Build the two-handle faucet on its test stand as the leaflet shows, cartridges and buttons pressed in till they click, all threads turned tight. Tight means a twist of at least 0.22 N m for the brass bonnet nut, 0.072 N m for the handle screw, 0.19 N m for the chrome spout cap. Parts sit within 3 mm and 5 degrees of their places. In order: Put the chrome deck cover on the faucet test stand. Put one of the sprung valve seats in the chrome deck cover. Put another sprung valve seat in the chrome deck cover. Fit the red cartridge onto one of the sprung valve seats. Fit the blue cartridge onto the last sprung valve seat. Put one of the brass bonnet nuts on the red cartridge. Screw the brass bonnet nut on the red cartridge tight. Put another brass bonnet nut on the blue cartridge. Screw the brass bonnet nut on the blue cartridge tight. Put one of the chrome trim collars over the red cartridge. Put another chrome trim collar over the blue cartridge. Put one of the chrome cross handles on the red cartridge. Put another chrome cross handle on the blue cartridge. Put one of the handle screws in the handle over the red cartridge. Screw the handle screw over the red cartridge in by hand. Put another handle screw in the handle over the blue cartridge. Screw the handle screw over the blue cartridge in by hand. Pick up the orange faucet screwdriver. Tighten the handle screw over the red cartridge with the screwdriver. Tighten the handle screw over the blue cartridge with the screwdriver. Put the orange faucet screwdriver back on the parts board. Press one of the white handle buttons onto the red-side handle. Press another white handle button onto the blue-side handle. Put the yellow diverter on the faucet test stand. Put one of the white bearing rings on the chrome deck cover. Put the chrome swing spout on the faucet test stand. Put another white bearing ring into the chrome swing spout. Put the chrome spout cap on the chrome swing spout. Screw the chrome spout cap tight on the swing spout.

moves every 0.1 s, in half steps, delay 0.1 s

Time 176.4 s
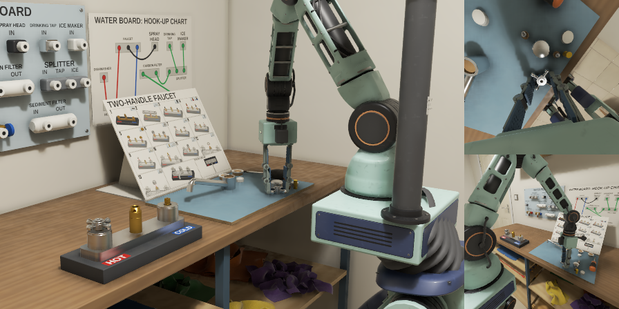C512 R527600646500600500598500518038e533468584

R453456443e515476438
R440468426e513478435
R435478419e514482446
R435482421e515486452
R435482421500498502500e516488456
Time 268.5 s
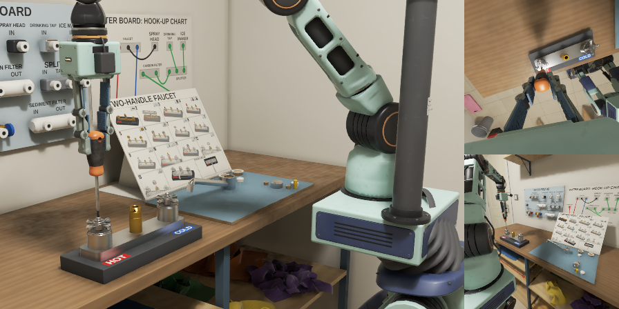C512 R432546519500600500569500572031e518476533

R500510500500588500500
R500510500500590500500
R504510501500588502500
R504510501500590502500
R500510500500588500500
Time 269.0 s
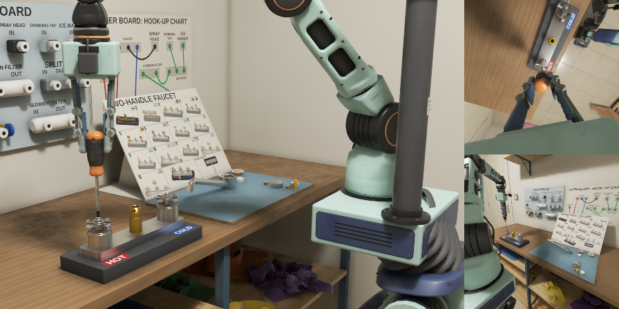C512 R433546520499600500600501498031e520476529

R498510498500588498500
R500510498500590500500
R500510498500582500500
R500510500500552500500
R500510500500518500500
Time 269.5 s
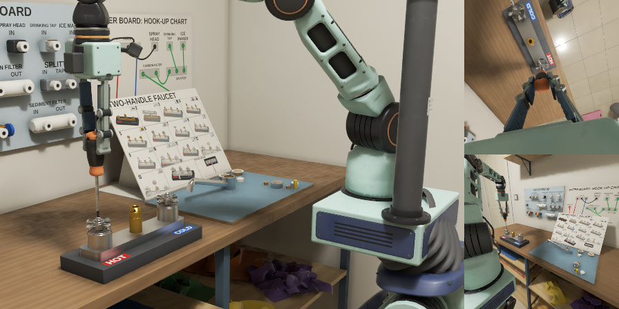C512 R433546519499600500570500429031e520477526

hold
hold
R498496500
R500490500500494500500
R498490500500458500500
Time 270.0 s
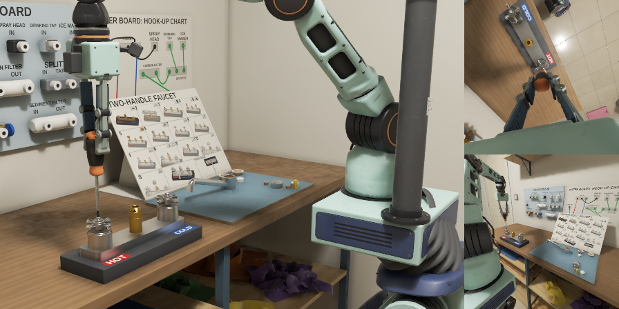C512 R433546519500600500568500426031e521477525

R498494500500418500500
R498498502500400500500
R500500500500396500500
R500500500500398500500
R498500500500396500500
